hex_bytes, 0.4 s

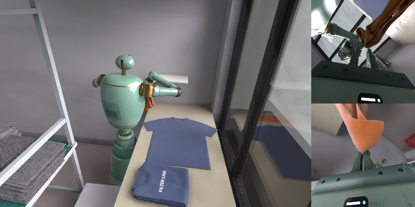R -105 769 1801, -40 82 42, -73 0 -69, 6. L -200 766 1858, 79 16 -60, 46 49 74, 21. Base. Camera 1877, 0 47 88, 100 -1 0

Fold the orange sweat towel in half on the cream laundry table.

800800800800800800F6284E83D951843748721CE5800800800
